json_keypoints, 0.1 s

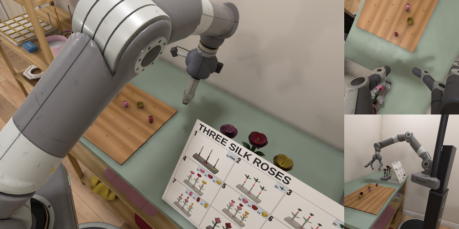R 607 266 193, -15 14 -98, 65 76 1, 56, tips 0 -41 176, 30 124 158, 0 39 178, -30 124 158. Camera 268 -271 764, 31 60 -74, 91 -42 3
{"arm": {"points": [625.3, 249.1, 310.4, 582.3, 237.3, 192.6, 631.9, 295.4, 193.5], "thumb": [0.0, -41.1, 175.5], "index": [30.3, 123.7, 157.9], "middle": [0.0, 38.6, 177.9], "ring": [-30.3, 123.9, 157.5]}}

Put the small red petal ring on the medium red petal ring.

{"arm": {"points": [603.5, 293.5, 300.2, 560.7, 282.3, 182.3, 610.4, 340.5, 183.6], "thumb": [0.0, -41.2, 175.5], "index": [30.3, 124.7, 156.9], "middle": [0.0, 38.7, 177.8], "ring": [-30.3, 124.1, 157.3]}}
